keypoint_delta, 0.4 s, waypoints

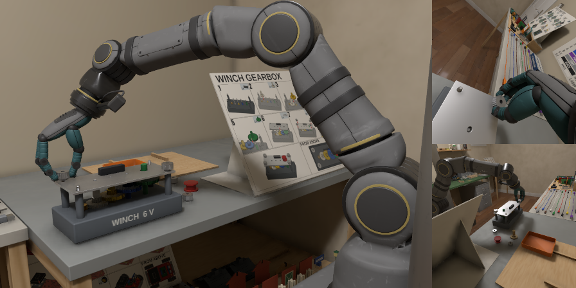R -272 188 664, 1 100 0, -94 1 -34, 15, tips 12 24 104, 20 53 105, 5 51 105. Base. Camera 290, 0 20 98, 100 1 0

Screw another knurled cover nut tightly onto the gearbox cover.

R501500502482500472516499521t503515495i499494497m500493497 B500500500
